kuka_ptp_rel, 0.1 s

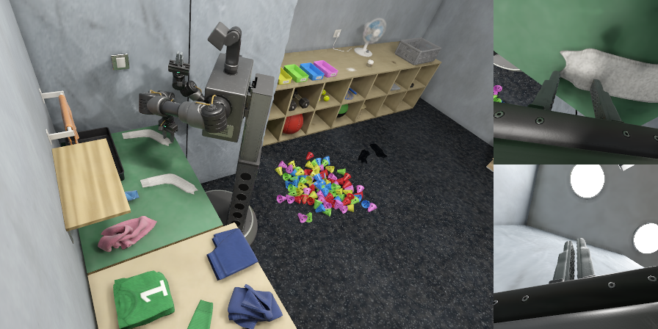R joints 5 9 -4 132 -12 49 -97, 343 -196 1291, -11 29 95, -99 -10 -8, 6. L joints 76 -19 -117 76 -65 -8 -107, 387 -103 785, 0 0 -100, 92 -40 0, 46. Torso joints 784. Base. Camera -79 1329 2058, -2 -72 -69, -98 -12 15

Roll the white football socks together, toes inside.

R: PTP_REL {A1 0.14, A2 -0.03, A3 0.04, A4 0.15, A5 0.04, A6 -0.28, A7 0.14}
R: GRIP(8.0)
L: PTP_REL {A1 -0.77, A2 0.28, A3 0.92, A4 -0.43, A5 -0.79, A6 -0.84, A7 -0.77}
SET_torso({t1 -1.4})
